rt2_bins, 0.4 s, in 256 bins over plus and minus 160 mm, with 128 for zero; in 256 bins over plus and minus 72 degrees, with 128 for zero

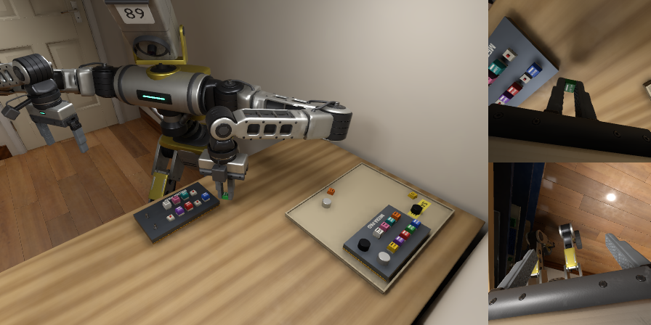R 306 -174 138, 0 0 -100, 0 -100 0, 110. L 275 288 59, -1 1 -100, -10 100 1, 17. Base. Camera 775 509 563, -76 -26 -59, -32 95 0

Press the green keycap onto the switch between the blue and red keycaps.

0 128 128 128 128 128 128 0 145 74 127 128 128 71 235 128 128 128
